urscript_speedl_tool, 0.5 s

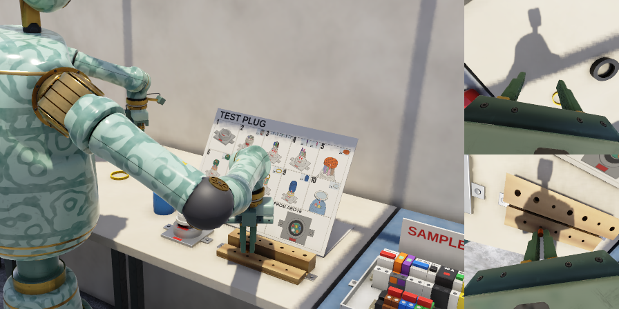R 49 702 1185, 0 100 1, 100 0 0, 9. L -295 672 1789, -1 100 1, 36 1 -93, 64. Base. Camera 748, 1 37 93, 100 -2 0

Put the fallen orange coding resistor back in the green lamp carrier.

speedl(in_tool([0.058, -0.075, -0.112, 0.00, 0.00, 0.00]), a=5) # right
rq_move(238) # right
speedl(in_tool([0.000, 0.000, 0.000, 0.00, 0.00, 0.00]), a=5) # left
rq_move(107) # left
set_base([0.000, 0.000, 0.000])
